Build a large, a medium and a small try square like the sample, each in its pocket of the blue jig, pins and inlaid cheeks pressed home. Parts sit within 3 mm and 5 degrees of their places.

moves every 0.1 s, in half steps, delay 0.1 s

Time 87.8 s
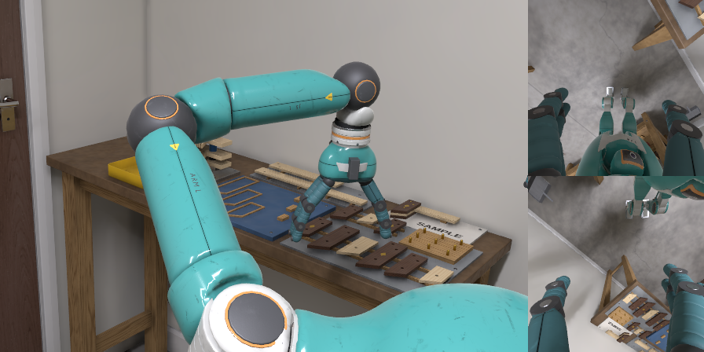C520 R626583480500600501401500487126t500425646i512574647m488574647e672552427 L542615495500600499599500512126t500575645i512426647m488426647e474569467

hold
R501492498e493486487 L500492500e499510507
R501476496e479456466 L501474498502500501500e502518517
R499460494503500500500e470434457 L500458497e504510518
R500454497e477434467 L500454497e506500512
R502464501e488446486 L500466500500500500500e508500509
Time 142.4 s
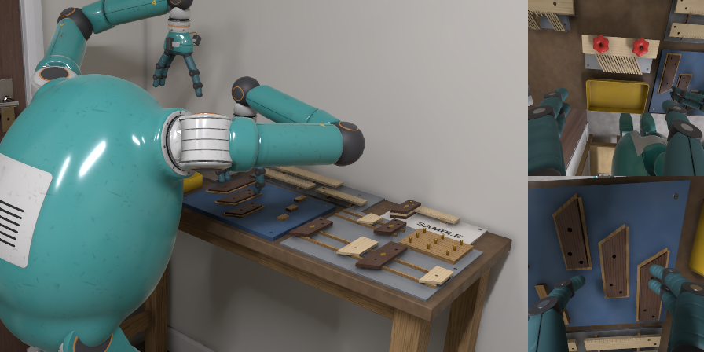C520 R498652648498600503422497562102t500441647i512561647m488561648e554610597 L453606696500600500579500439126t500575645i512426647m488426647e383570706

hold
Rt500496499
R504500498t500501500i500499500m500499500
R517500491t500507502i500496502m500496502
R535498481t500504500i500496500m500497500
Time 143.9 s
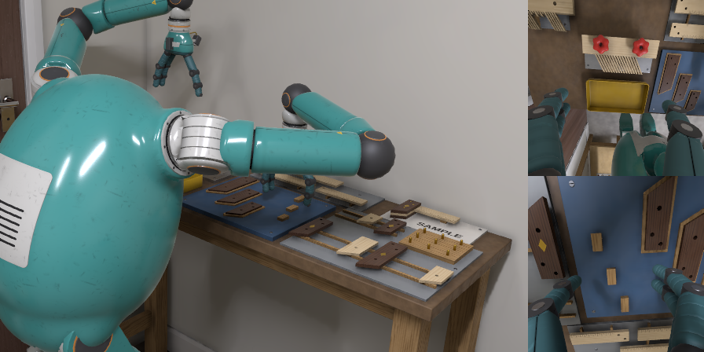C520 R529651631497600503422496562097t500443646i512557646m488558647e564604563 L453606696500600500579500439126t500575645i512426647m488426647e382570706

R559498467t500506500i500494500m500495500
R559498467500500503500t500506500i500491500m500492500
R561498467t500506500i500494500e493472447
R561498467t500507500i500494500m500491500
R561498467t500507500i500495500m500495500
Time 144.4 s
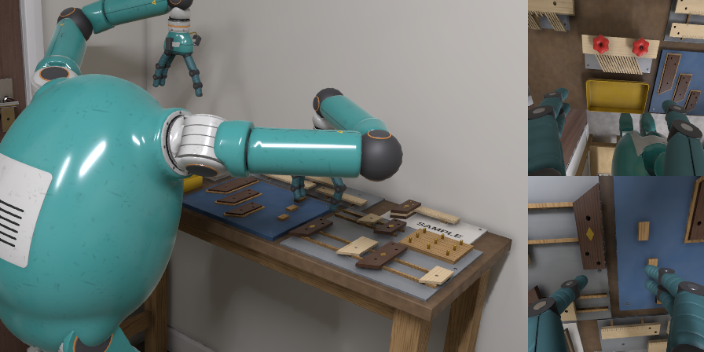C520 R546651622496600503422495562078t500452646i512546646m488548647e563599547 L453606696500600500579500439126t500575645i512426647m488426647e382570706

R561498467t500507500i500491500m500492500
R561498467t500506500i500495500m500495500
R561498467t500507500i500492500m500491500
R561498467500500500500t500506500m500489500
R560498465t500508500i500491500m500492500
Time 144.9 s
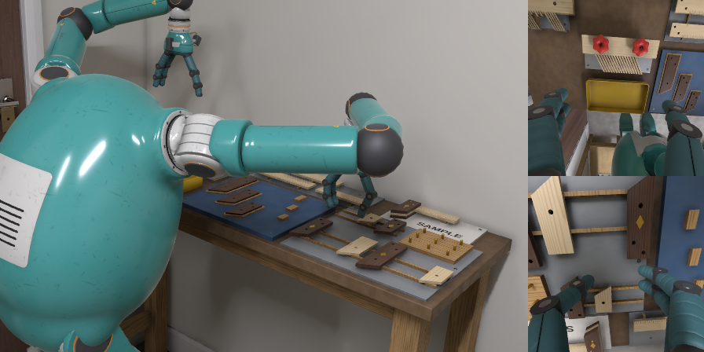C520 R563650613496600503422495562059t500461646i512538646m488539647e560593536 L453606696500600500579500439126t500575645i512426647m488426647e382570706

R560498465502502501500t500503500i500498500m500499500
R560498468t500511498i500492499m500494499
R560498468500500500500t500503500i500497500m500497500
R561500467t500509500i500489500m500488500
R561498467t500509501i500489501m500489501
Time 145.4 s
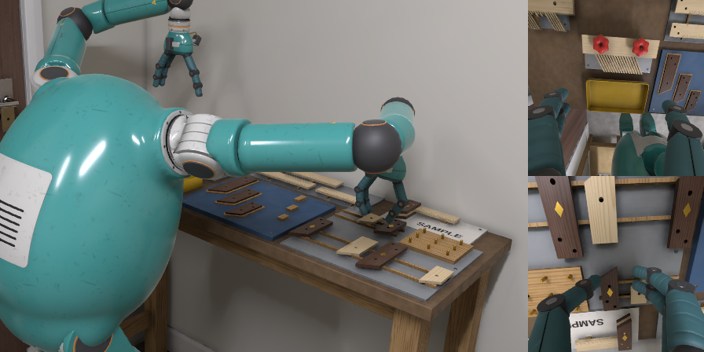C520 R580650604495600504422493562040t500472645i512529646m488529646e558590530 L453606696500600500579500439126t500575645i512426647m488426647e382570706

R559500467500500500500t500512500i500489500m500488500
R554508469t500505499i500497499m500497499
R548516474500500500500t500513496i500490497m500490497
R527520485t500503500i500497500m500496500
R508520496
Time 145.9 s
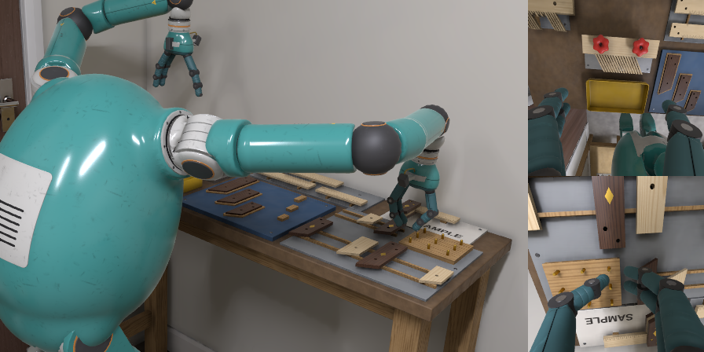C520 R596651595494600505422493562017t500483645i512518646m488518646e558591530 L453606696500600500579500439126t500575645i512426647m488426647e382570706

R500512500t500499501i500501501m500500501
Rt500513494i500490496m500490496
Rt500499500i500498500m500499500
Rt500505498i500496499m500495498
Rt500492503i500504502m500505502
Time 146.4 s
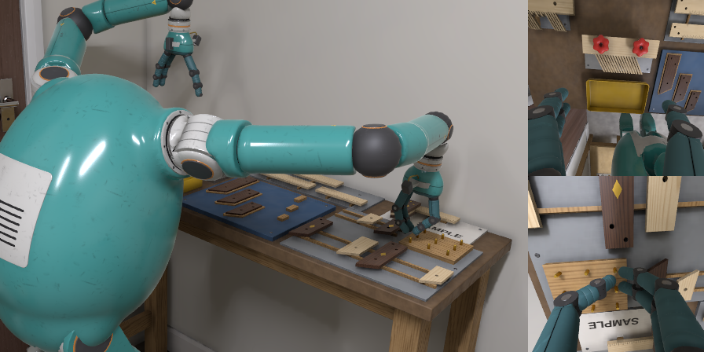C520 R597654595495600504422493562000t500493642i512510644m488509644e558592530 L453606696500600500579500439126t500575645i512426647m488426647e382570706

Rt500495502
hold
Ri500501501
hold
hold
R502504501
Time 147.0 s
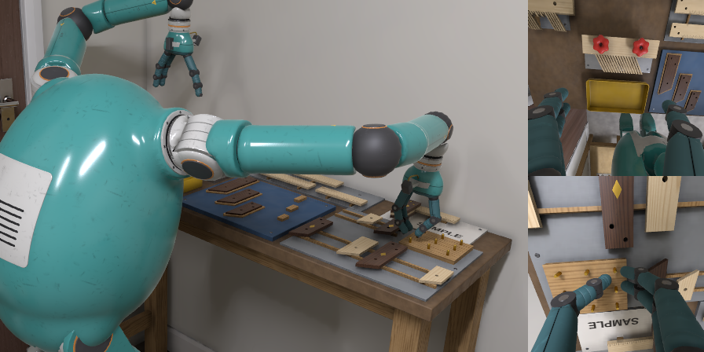C520 R597654595495600504422493562011t500485645i512514647m488514646e558592530 L453606696500600500579500439126t500575645i512426647m488426647e382570706

R503508502
R502512501
R500514500
R500514500
R500512500
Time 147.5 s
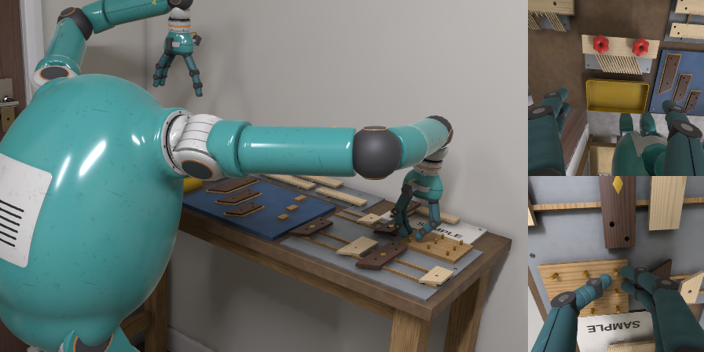C520 R597657595495600504422493562011t500485645i512514647m488514646e559593530 L453606696500600500579500439126t500575645i512426647m488426647e382570706

hold
R500502500
Rt500503500i500496500m500497500
Rt500504500i500495500m500496500
Ri500495500m500496500
Rt500504500i500495500m500496500
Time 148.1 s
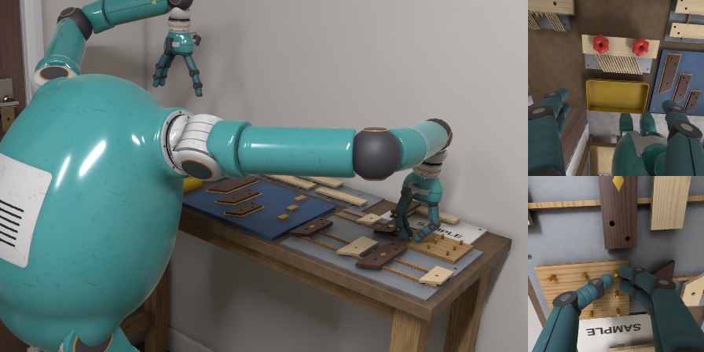C520 R597658595495600504422493562006t500488645i512511647m488511646e559593530 L453606696500600500579500439126t500575645i512426647m488426647e382570706

Rt500504500i500495500m500496500
Rt500504500i500495500m500496500
Rt500499500i500499499m500495500
Rt500501499i500497498m500499499
Rt500505498i500495498m500498499
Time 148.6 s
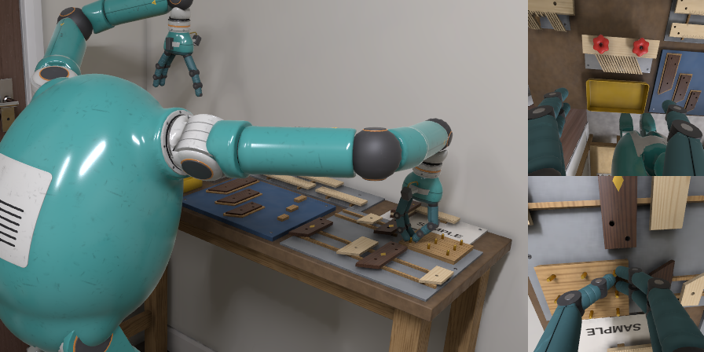C520 R597658595495600504422493562000t500490645i512507647m488506646e559593530 L453606696500600500579500439126t500575645i512426647m488426647e382570706

Rt500507497i500495498m500498498
Ri500495498
Rt500503499i500495498m500499500
Rt500501500i500496499m500501501
hold
